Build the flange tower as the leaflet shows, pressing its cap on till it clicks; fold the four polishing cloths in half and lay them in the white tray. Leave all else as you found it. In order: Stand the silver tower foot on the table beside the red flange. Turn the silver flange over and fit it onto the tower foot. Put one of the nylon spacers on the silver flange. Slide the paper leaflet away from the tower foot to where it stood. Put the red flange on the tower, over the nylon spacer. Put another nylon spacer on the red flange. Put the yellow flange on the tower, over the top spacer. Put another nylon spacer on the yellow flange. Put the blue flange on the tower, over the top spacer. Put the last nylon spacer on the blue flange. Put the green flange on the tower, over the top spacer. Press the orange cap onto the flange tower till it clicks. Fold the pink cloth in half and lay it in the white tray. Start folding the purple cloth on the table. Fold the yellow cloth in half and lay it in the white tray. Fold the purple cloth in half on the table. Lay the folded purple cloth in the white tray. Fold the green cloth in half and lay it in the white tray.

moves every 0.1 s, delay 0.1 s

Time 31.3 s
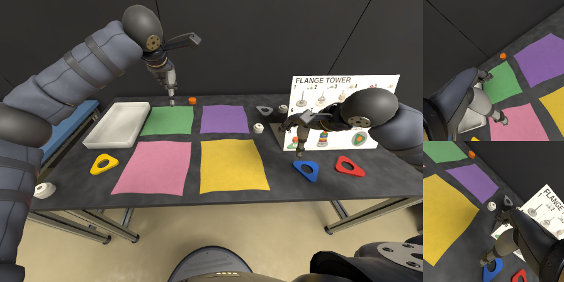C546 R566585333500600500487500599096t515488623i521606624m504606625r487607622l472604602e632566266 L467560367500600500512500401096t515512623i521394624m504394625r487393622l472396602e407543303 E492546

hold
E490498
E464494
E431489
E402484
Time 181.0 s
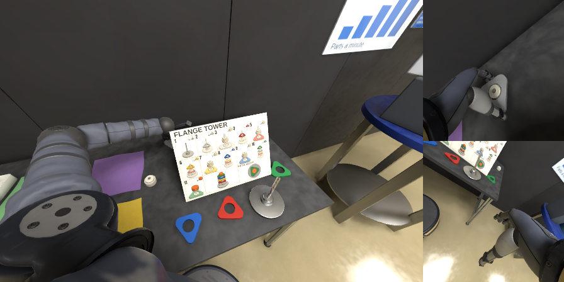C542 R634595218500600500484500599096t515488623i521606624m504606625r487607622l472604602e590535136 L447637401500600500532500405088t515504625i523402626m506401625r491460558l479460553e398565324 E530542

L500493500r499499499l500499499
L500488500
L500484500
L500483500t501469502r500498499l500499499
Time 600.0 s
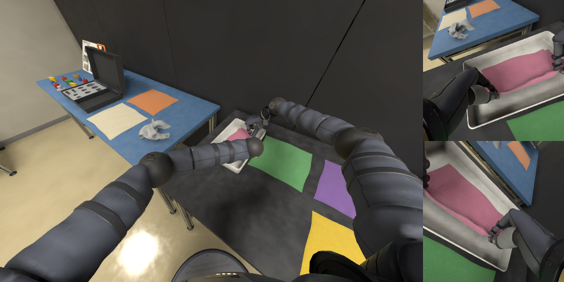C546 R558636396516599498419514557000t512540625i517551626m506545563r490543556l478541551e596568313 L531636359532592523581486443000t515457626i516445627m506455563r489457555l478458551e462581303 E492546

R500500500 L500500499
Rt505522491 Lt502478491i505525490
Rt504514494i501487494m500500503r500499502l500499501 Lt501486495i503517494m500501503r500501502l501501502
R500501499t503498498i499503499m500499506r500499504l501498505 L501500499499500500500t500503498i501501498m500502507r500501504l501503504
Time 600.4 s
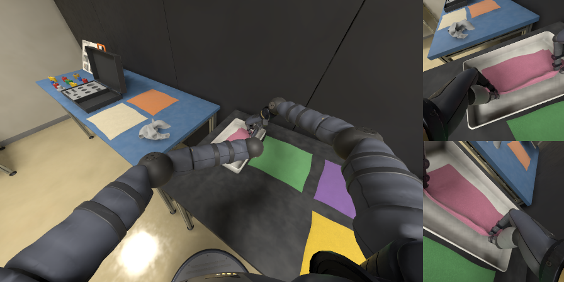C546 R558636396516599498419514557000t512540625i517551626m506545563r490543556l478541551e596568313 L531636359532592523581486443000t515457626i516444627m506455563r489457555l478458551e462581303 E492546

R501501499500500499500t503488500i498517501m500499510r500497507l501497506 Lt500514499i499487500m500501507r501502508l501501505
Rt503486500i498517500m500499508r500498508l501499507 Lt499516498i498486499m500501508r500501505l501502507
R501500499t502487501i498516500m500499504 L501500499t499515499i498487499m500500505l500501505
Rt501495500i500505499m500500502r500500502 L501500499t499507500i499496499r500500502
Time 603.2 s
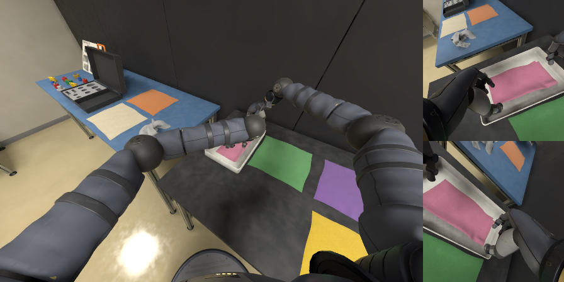C546 R558616396519598496423518562028t515517624i515577625m507543574r490540566l479539559e598558312 L529615360536591519578482440028t515483624i515424625m506457574r490459566l478461559e457569308 E492546

R495498504502512501500 L478498514502513501500
R495497503502512501500 L478498515502513501500
R495497503502512502500 L478497516502512501500
R495498502502512502500 L479497517502512501500
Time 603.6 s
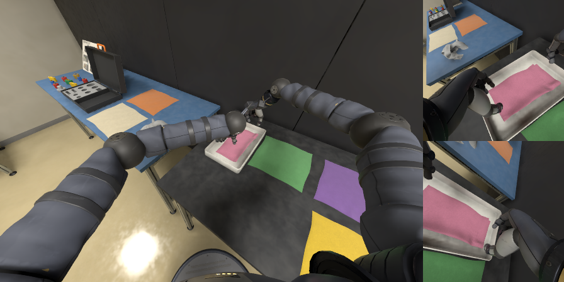C546 R556614398516599495435514575028t515517624i515577625m507543574r490540566l479539559e599556312 L520615366537592515565486425028t515483624i515424625m506457574r490459566l478461559e445568310 E492546

R495498502503512501500 L479497517503512501500
R494497501503512501500 L479498517503512501500
R493497501502513502500 L479498517502513501500
R493497501502513502500 L479497518502513501500e479495498
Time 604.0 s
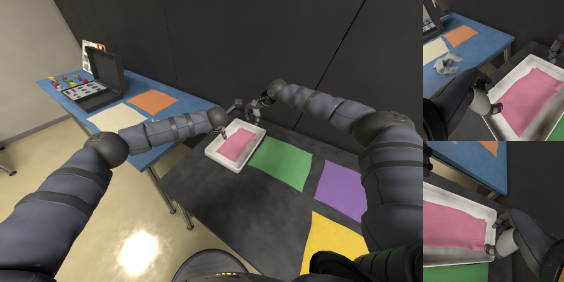C546 R554614399513599496450510586028t515517624i515577625m507543574r490540566l479539559e600555312 L511614374538592511550490414028t515483624i515424625m506457574r490459566l478461559e434567309 E492546

R493498500502512501500 L480497519503512501500e482495498
R493498500502512501500 L481498519503512501500e484498497
R492497500502512501500 L481498519502512501500e486497497
R492497499502511501500 L481498518502512501500
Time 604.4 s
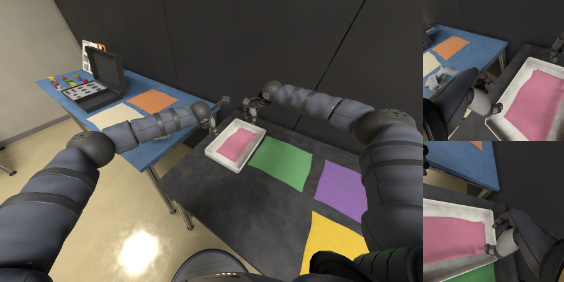C546 R551613399510599497467506594028t515517624i515577625m507543574r490540566l479539559e599554312 L503613382538592507533494406028t515483624i515424625m506457574r490459566l478461559e426566308 E492546

R494498499502509501500 L486498514502509501500
R496499500501506501500 L491498509501506500500
R498499500 L496499504501503500500
R499499500500501500500
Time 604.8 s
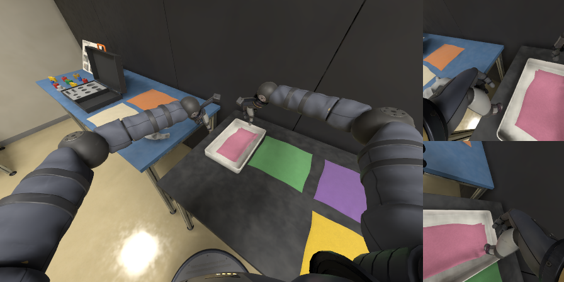C546 R548612399509600498478504598028t515517624i515577625m507543574r490540566l479539559e599553313 L497612388538593504521496402028t515483624i515424625m506457574r490459566l478461559e423565308 E492546

L500500500
hold
hold
B500500495
B500500485
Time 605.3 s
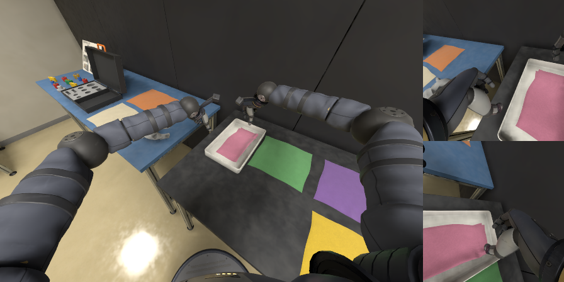C546 R548612399509600498479504598028t515517624i515577625m507543574r490540566l479539559e598553313 L497612388538593505521496402028t515483624i515424625m506457574r490459566l478461559e423565308 E492546

B500500473
R503500499 L502500500 B500500463
L503500500 B500500454
R502500499 B500500445
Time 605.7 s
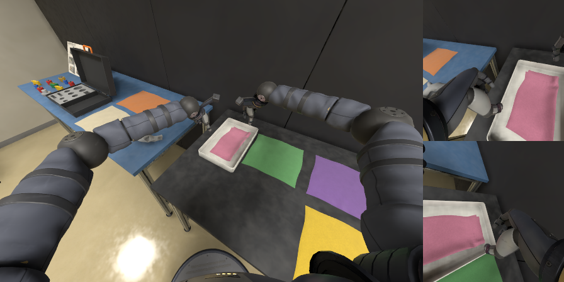C546 R548612399509600498479504598028t515517624i515577625m507543574r490540566l479539559e599553313 L497612388538592505521496402028t515483624i515424625m506457574r490459566l478461559e423565308 E492546

B500500438
R501500500 L501500499 B500500432
B500500427
R501500499 B500500424
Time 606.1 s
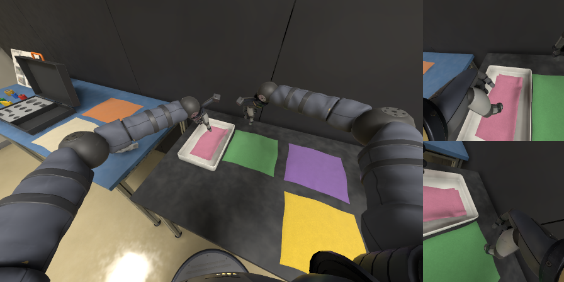C546 R549612399509600498479504598028t515517624i515577625m507543574r490540566l479539559e599553312 L498612388538592505521496402028t515483624i515424625m506457574r490459566l478461559e423565308 E492546

B500500422
B500500421
B500500422
L500499500 B500500425
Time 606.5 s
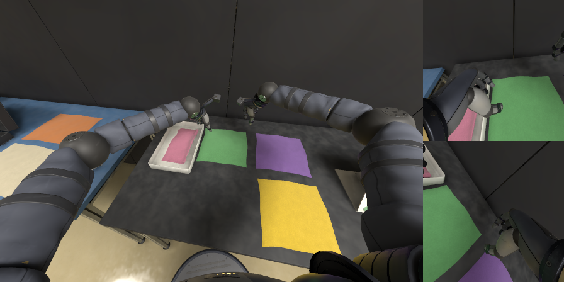C546 R549612399509600498479504598028t515517624i515577625m507543574r490540566l479539559e599553312 L498612388538593505521496402028t515483624i515424625m506457574r490459566l478461559e423565308 E492546

B500500428
B500500433
B500500441
R499499500 B500500449
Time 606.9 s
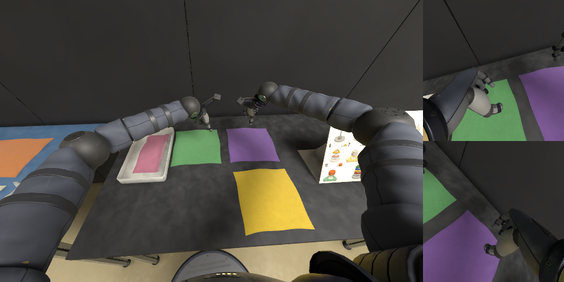C546 R549612399509600498479504598028t515517624i515577625m507543574r490540566l479539559e599553312 L498612388538593505521496402028t515483624i515424625m506457574r490459566l478461559e423565308 E492546

L498500499 B500500457
R498499500 B500500467
L498500500 B499500478
R498500500 B499500488
